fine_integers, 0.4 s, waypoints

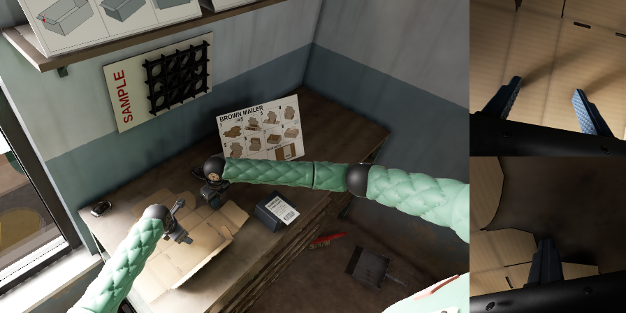R 821 -96 17, 0 0 -100, 16 -99 0, 0. L 770 78 18, 7 -42 -90, -99 -15 0, 72. Base. Camera 199 342 1026, 55 -46 -69, -59 -81 7
82081,-9650,1717,31287,2556,-5,0,76981,7773,1762,21380,-18315,4815,7170,0,0,0

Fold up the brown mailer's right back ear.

81946,-8766,1108,31295,2417,-1,0,76688,7688,522,21386,-18377,4732,7200,-4,1,-4
